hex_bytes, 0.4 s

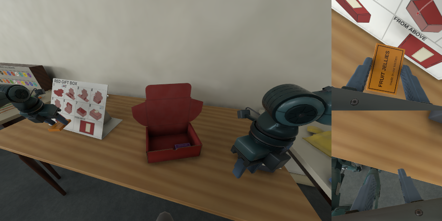R 220 305 176, 0 100 0, 96 0 27, 39. L -529 343 437, -3 92 40, 100 0 7, 51. Base. Camera 1245, 0 53 85, 100 0 0

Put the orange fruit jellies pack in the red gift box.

800800800800800800A4A67CDA075066E7C9BFE925800800800
